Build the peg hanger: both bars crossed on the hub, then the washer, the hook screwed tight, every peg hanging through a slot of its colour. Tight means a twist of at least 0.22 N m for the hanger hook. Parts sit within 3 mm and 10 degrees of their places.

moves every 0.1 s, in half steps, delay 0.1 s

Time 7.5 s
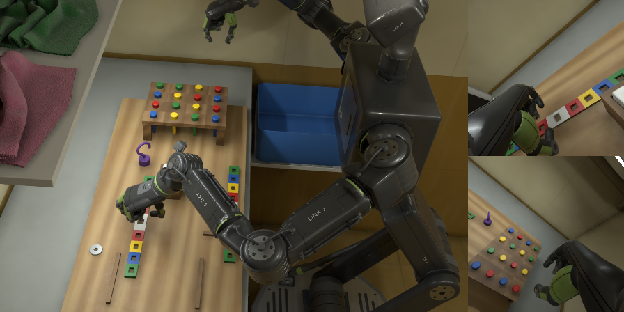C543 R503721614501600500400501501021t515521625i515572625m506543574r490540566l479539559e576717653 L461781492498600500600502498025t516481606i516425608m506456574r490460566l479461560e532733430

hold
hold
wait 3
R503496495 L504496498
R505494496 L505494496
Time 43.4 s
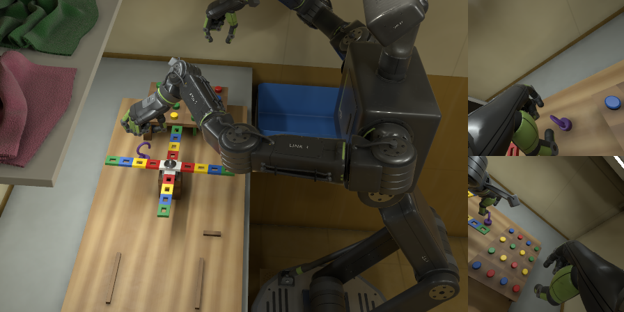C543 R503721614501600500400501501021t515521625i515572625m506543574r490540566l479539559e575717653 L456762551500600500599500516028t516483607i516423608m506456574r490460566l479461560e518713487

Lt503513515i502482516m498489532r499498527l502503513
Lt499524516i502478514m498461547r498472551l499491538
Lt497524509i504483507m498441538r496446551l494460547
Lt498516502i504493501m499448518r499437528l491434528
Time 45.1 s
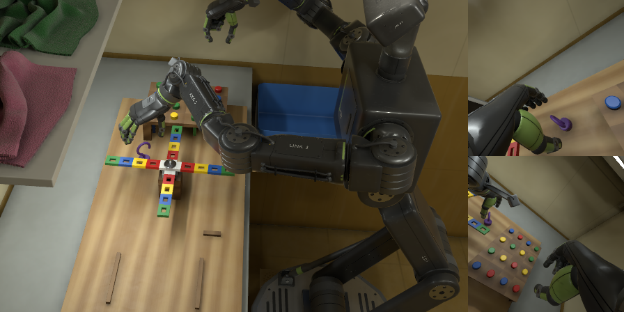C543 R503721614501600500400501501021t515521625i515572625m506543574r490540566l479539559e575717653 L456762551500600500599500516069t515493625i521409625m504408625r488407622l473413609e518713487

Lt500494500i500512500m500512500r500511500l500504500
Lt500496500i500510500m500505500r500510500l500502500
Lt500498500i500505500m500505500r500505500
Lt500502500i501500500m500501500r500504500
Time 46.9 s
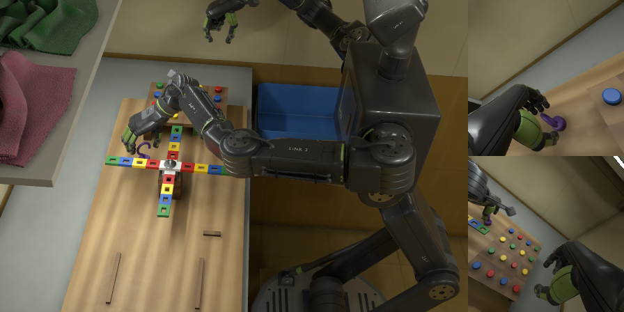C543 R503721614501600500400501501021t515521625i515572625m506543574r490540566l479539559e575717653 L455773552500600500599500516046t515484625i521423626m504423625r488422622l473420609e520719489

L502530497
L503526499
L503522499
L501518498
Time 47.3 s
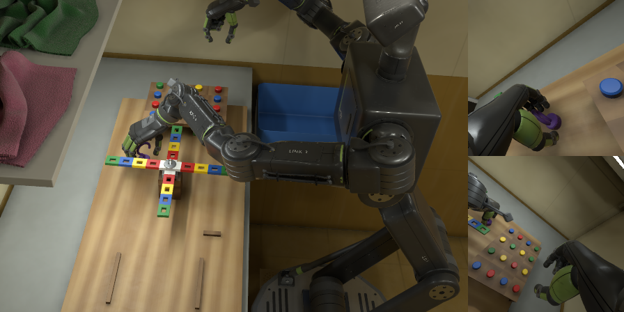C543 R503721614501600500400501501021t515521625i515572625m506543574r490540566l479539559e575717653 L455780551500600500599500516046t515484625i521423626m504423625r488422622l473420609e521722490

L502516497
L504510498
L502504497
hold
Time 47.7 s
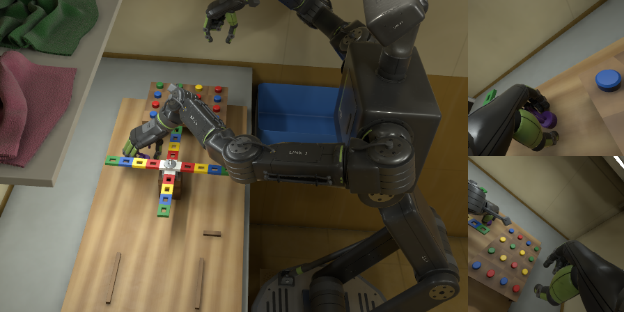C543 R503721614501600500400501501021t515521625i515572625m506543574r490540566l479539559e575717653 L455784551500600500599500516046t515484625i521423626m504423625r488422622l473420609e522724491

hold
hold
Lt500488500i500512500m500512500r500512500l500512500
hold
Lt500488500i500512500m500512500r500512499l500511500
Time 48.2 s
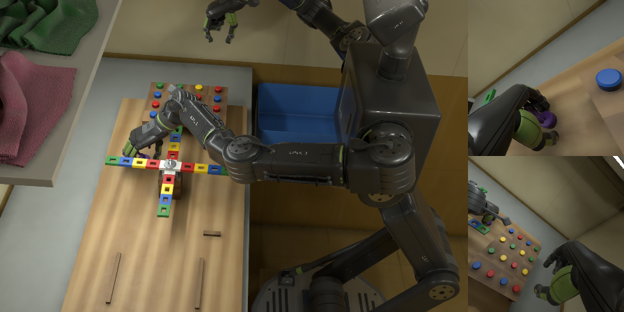C543 R503721614501600500400501501021t515521625i515572625m506543574r490540566l479539559e575717653 L455784551500600500599500516041t515482625i521425626m504425626r488424622l473422609e522724491

Lt501493498i500504499m500502499r500507499l500506500
Lt501485495i500507497m501503498
Lt502476491i499511496m501505497
hold
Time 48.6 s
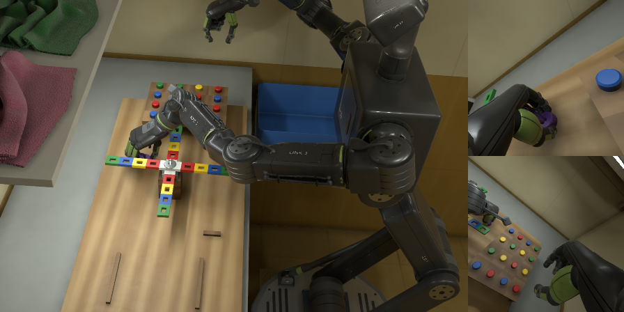C543 R503721614501600500400501501021t515521625i515572625m506543574r490540566l479539559e575717653 L455784551500600500599500516025t515473624i521433625m504432625r488437621l472434609e522724491

Lt502479493i499513496m500508497
Lt502484495i500512496m500508497
Lt501488497i500510498m500507498
hold
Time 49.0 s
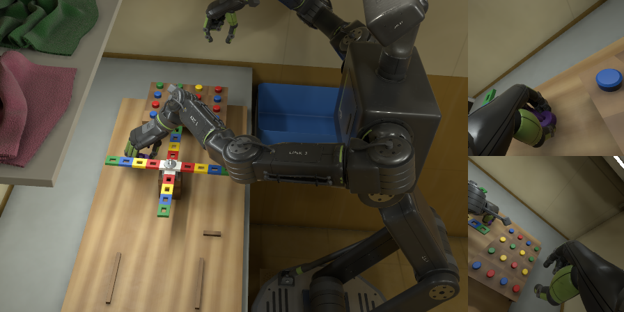C543 R503721614501600500400501501021t515521625i515572625m506543574r490540566l479539559e575717653 L455784551500600500599500516023t515471623i521433625m504431625r488437621l472435609e522724491

L503488499i499509498
L502472501t501486496m501506498
L501452503e494470503
L500436504
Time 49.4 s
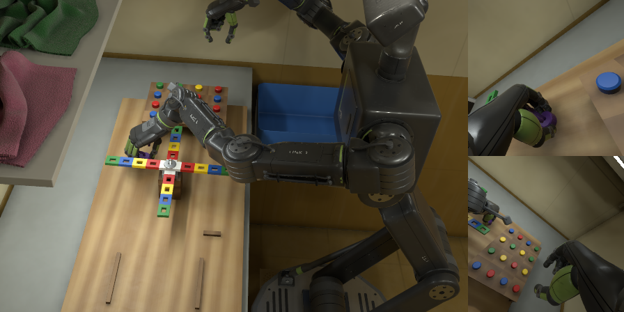C543 R503721614501600500400501501021t515521625i515572625m506543574r490540566l479539559e575717653 L455781552499600500599501516024t515472624i521434625m504432625r488437621l472435609e521723491

L502424501
L507420492501498498500
L513428473500478500500
L523444456500450500500e497470498
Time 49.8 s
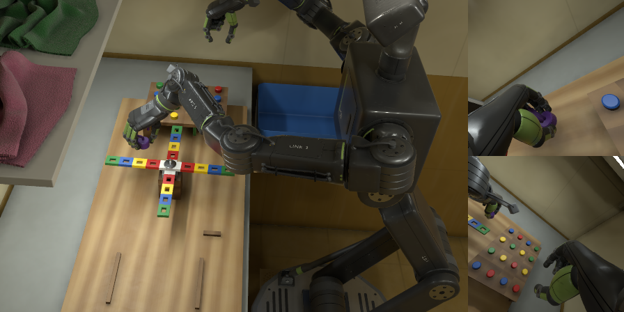C543 R503721614501600500400501501021t515521625i515572625m506543574r490540566l479539559e575717653 L455766552500600500599500516024t515472624i521434625m504432625r488437621l472435609e519715489

L531458442500432500500t501484495i499509497e497464501
L534468432500426500500t502482495i499510497m500506498e496464500
L535470428500424500500t502480493i499512496m500507497e498466492
L536470426500424500500t502479493e496464491
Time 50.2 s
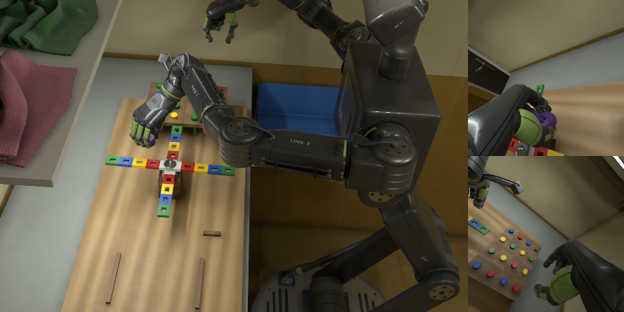C543 R503721614501600500400501501021t515521625i515572625m506543574r490540566l479539559e575717653 L461756539500600500578500563023t515471624i521434625m504432625r488437621l472435609e518706486

L541472433500424500500t502477493i499514496m500509497r500502500l500502500e500466500
L544480447498424499500e503474511
L545492466498432499500e505472519
L540500482500446500500e505468519
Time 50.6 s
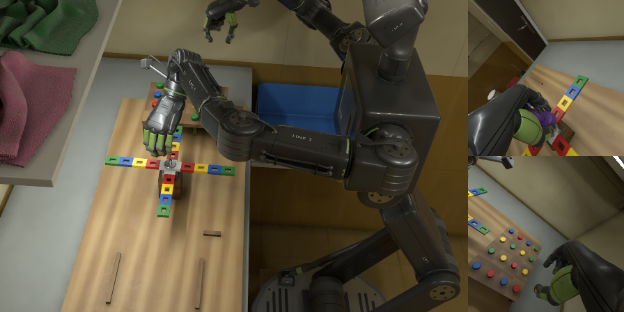C543 R503721614501600500400501501021t515521625i515572625m506543574r490540566l479539559e575717653 L470751527500600500532500595023t515470624i521433625m503432625r488439621l472437609e518699486

L528504491500464500500e505476519
Lt501479493m501510497
L505498499t501483494i500513496m501509497
L504498498t500487496i500510497m501508497
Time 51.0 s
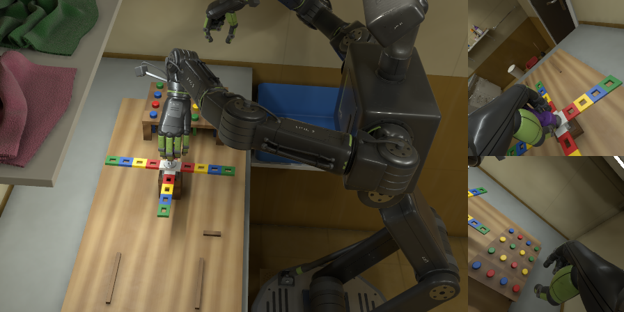C543 R503721614501600500400501501021t515521625i515572625m506543574r490540566l479539559e575717653 L474752525500600500511500599023t515470624i521434625m503432625r488439621l472437609e518696487

Lm501508498
L502500497500498500500m501507498
L500504496t501484496
L500508496
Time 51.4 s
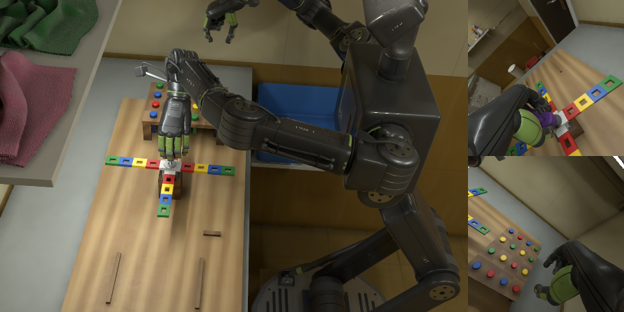C543 R503721614501600500400501501021t515521625i515572625m506543574r490540566l479539559e575717653 L474752525500600500511500599023t515472624i522434625m503432625r488439621l472437609e518696487

L504508493
L506506494
hold
L502500497
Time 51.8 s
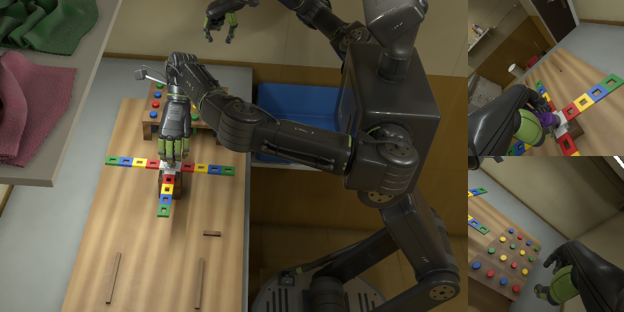C543 R503721614501600500400501501021t515521625i515572625m506543574r490540566l479539559e575717653 L474754525500600500511500599023t515472624i522434625m504432625r488439621l472437609e518697486

L502504497t501485496i499509498
L503506499
L503506499
L503506499
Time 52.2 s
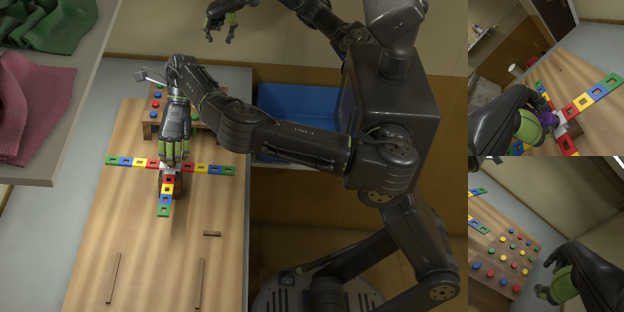C543 R503721614501600500400501501021t515521625i515572625m506543574r490540566l479539559e575717653 L474755524500600500511500599023t515472624i521434625m504432625r488439621l472437609e518698486

L503508499
Lt501487497
L503502499
Lt501485495
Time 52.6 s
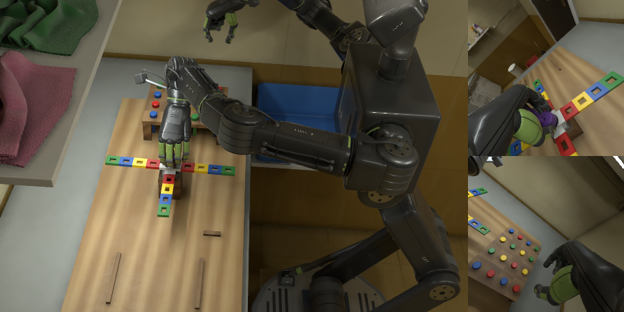C543 R503721614501600500400501501021t515521625i515572625m506543574r490540566l479539559e575717653 L474757524500600500510500599023t515472624i521434625m504432625r488439621l472437609e518699487

Lt501483495i499511497m501508497
L503498499t502481494
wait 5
L503498499500506500500t502480494i499513496m500509497
L504498498500520500500
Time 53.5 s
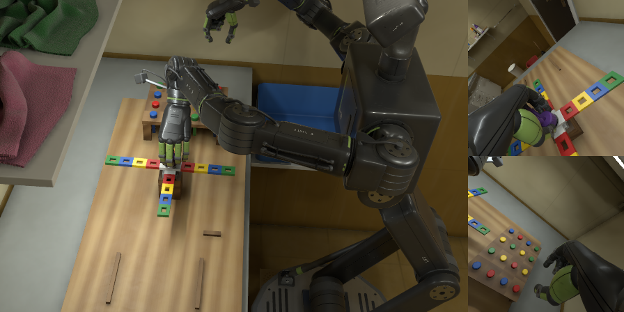C543 R503721614501600500400501501021t515521625i515572625m506543574r490540566l479539559e575717653 L474757525500600499512500599023t515471624i521434625m504432625r488439621l472437609e518699487

L505500499502538501500
L505500499503564499500t500481494
L505498499501584498500t499482494i499512496
L506500497500592500500
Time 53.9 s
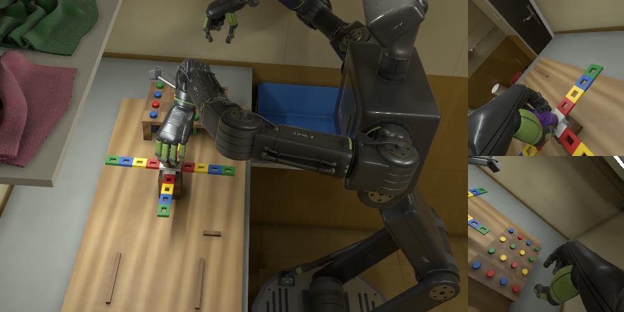C543 R503721614501600500400501501021t515521625i515572625m506543574r490540566l479539559e575717653 L475757525500600500546500589022t516471624i521434625m503432625r488439621l472437609e517697480

L506500497500594500500
L506500497498594499500t499480493i499513496
L505500496498592499500t499479493
L505500496500592500500m501509497
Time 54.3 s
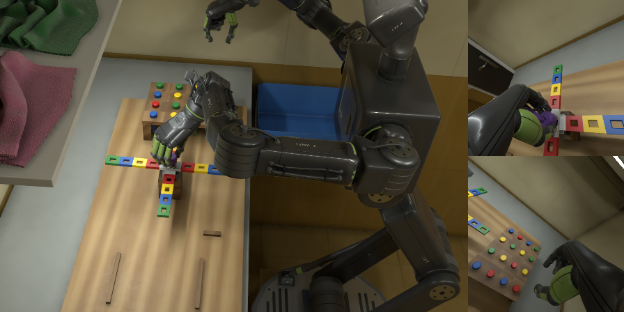C543 R503721614501600500400501501021t515521625i515572625m506543574r490540566l479539559e575717653 L476757525500600500596500529022t516471624i521434625m503433625r488439621l472437609e517693458

L505500496501594498500
L505500496499594497500
L505500496498594499500
L506502494499594497500
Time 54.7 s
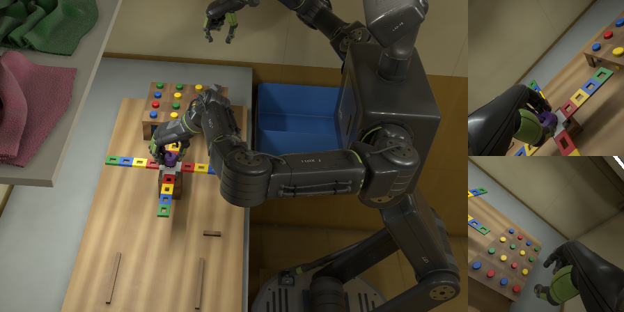C543 R503721614501600500400501501021t515521625i515572625m506543574r490540566l479539559e575717653 L477757525500600499592499460022t516471624i521434625m503432625r488439621l472437609e520695442

L506502494499594497500
L504502493501594498500
L503502495502594497500
L501502494500594496500
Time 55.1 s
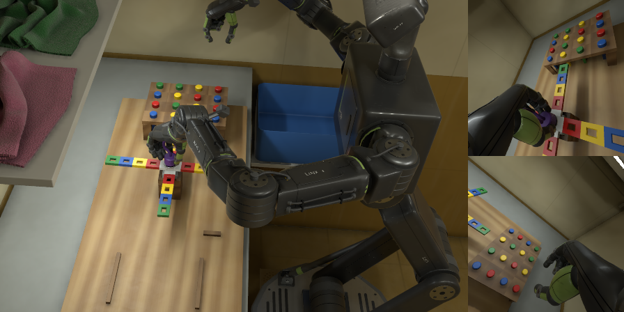C543 R503721614501600500400501501021t515521625i515572625m506543574r490540566l479539559e575717653 L477757524500600500545500411022t515471624i521434625m503432625r488439621l472437609e522700436

L501502494499596497500
L500502496501596498500t500480494
L502502497500596496500
L502504497500596496500
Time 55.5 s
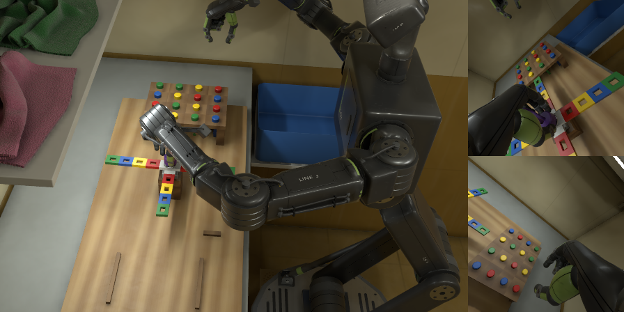C543 R503721614501600500400501501021t515521625i515572625m506543574r490540566l479539559e575717653 L477757523499600500476500403023t515472624i521435625m503433625r488439621l472437609e519709447

L501502498499578497500
L503502499501540498500t499479493i500511497m501508497
L504502498501512498500
hold
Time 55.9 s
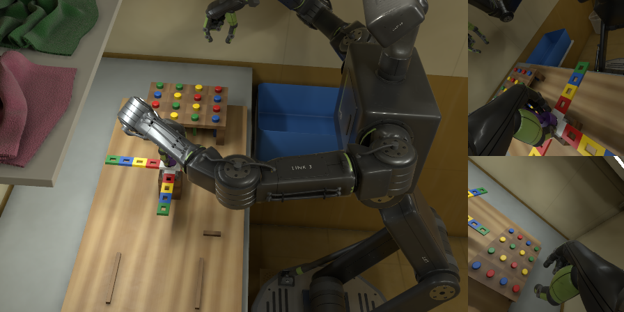C543 R503721614501600500400501501021t515521625i515572625m506543574r490540566l479539559e575717653 L476757523500600501443500418022t515472624i521435625m504433625r488439621l472437609e517710458

Lt499480493i499510497
L504502500
L503498499500494500500t499489497i499505499m501504499
L503498499498484499500t500499500i500501500m500501500
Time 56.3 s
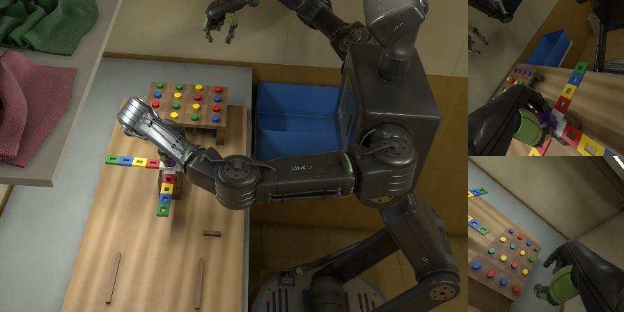C543 R503721614501600500400501501021t515521625i515572625m506543574r490540566l479539559e575717653 L476757523499600501444500417023t514472624i521435625m504433625r488439621l472437609e517710457

L504500498498460499500t500502500i500498500m500498500r500498500l500498500
L504500498498430499500t500503500i500496500m500496500r500495500l500495500
L504498498500412500500t501509500i500490500m500490500r500490500l499486500e523490416
L504496500502408501500t501509500m500491500r500490500l500489500
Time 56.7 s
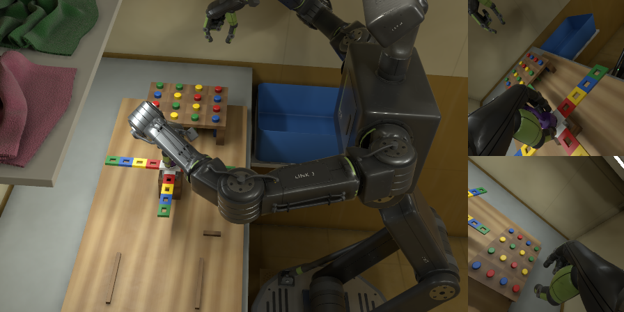C543 R503721614501600500400501501021t515521625i515572625m506543574r490540566l479539559e575717653 L477757523500600499487499401032t514477624i521430625m504428625r488434621l472431609e520709444

L504496500501414503500t501506500m500496500r500490500l500491500e517456445
L503498502502420501500t500501500
L502496504502426501500t500499500m500502500
L503498502502428501500
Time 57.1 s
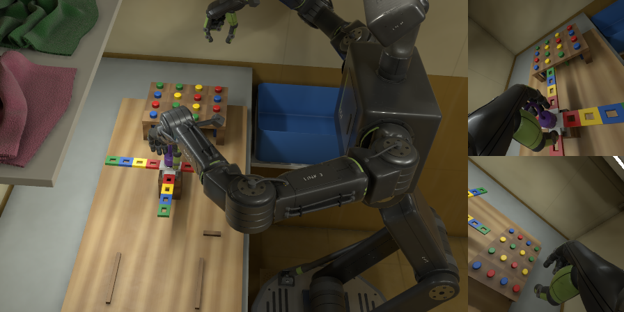C543 R504721614501600500400501501021t515521625i515572625m506543574r490540566l479539559e576716653 L477757524500600500539500408043t515483624i522425625m504424625r488425621l472423609e522702437

L500496500502426501500e498484508
L500496500502422501500
L499496502502416501500
L497496501501406503500
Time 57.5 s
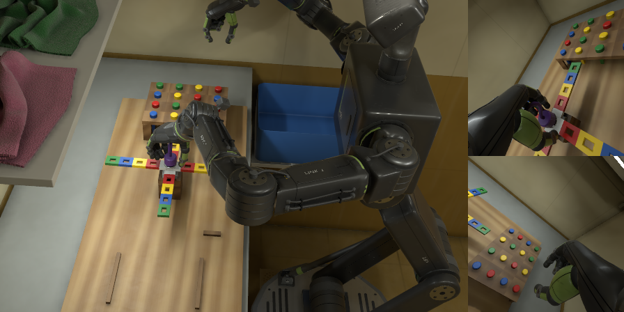C543 R503721614501600500400501501021t515521625i515572625m506543574r490540566l479539559e575717653 L478757524501600500582499443042t515482624i522425625m504425625r488424621l472422609e522698437

L497498501501400503500
L499498502502400501500
L498498499502400501500e481502589
L498500499500402500500
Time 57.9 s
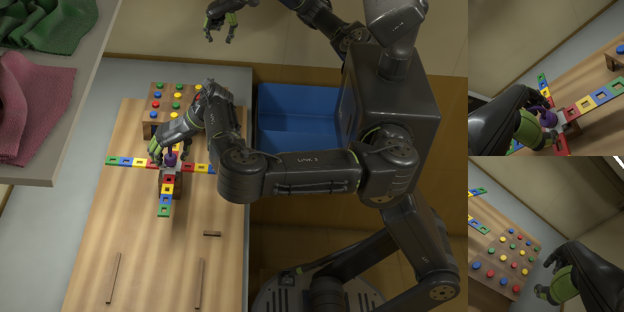C543 R503721614501600500400501501021t515521625i515572625m506543574r490540566l479539559e575717653 L477757525500600500599500512042t515482624i522425625m504425625r488424621l472422609e518698450

L499498497500400500500
L502500497500400500500e498500591
L502500497500402500500e504494590
L499496497500402500500
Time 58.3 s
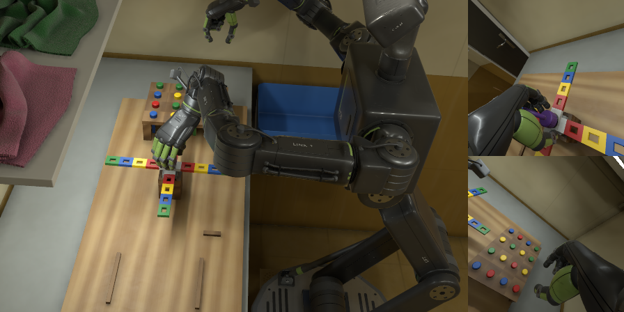C543 R503721614501600500400501501021t515521625i515572625m506543574r490540566l479539559e575717653 L475757525500600500558500582042t515482624i522425625m504425625r488424621l472422609e516698474

L499498497501402498500e512518583
L501502494501404498500
L501498494500432500500
L502496497499472502500
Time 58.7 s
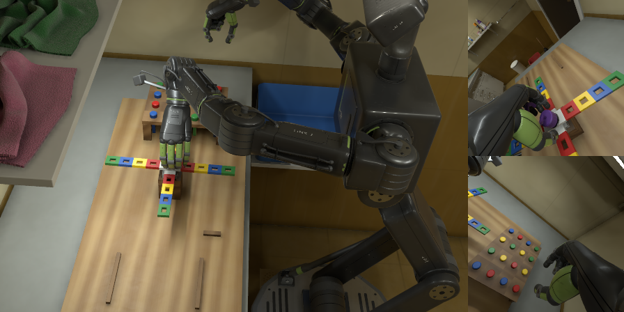C543 R503721614501600500400501501021t515521625i515572625m506543574r490540566l479539559e575717653 L475757524501600500496500600042t515482624i522425625m504425625r488424621l472422609e519700489

hold
L502498497500500500500
hold
hold
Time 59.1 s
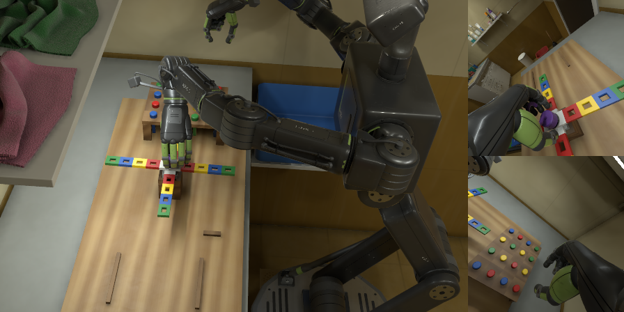C543 R504721614501600500400501501021t515521625i515572625m506543574r490540566l479539559e575717653 L475757524500600500493500600042t515482624i522425625m504425625r488424621l472422609e519699490

Lt500497500i499502500m500502500r500502500l500502500
L504498498500504500500t500488500i499511500m500512500r500511500l500511500
L504496498502508501500i500511500r500511500
L502496497502514501500t500498500i500501500m500501500r500505500l501505500
L503498499500522500500t501493498i500501499m500499499r500501500l501501500
